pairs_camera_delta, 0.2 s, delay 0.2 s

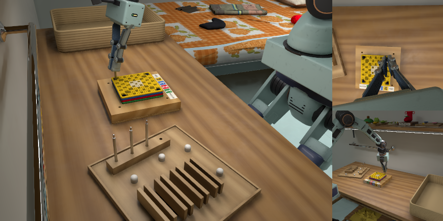R -150 -136 813, -25 88 40, -63 -46 63, 4. Camera 459, 3 -82 -57

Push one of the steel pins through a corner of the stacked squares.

position x=+0 y=+7 z=+5 grip=-4
